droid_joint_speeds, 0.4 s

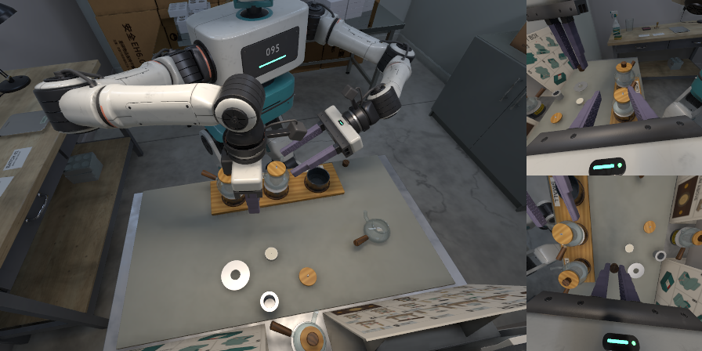R joints 124 55 -109 100 -70 96 -10, 446 -294 187, 0 -1 -100, 80 -59 1, 20. L joints 77 23 -76 92 -55 55 -54, 394 -139 168, -29 -84 -46, -94 33 1, 63. Torso joints 227. Base. Camera 692 -431 648, -51 34 -79, 61 79 -4

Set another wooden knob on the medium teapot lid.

[0.00, -0.14, 0.20, 0.50, 0.14, -0.06, -0.01, 0.89, -0.36, -0.33, 0.25, -0.78, 0.46, 0.73, -0.95, 0.51, 0.000, 0.000, 0.000, 0.000]
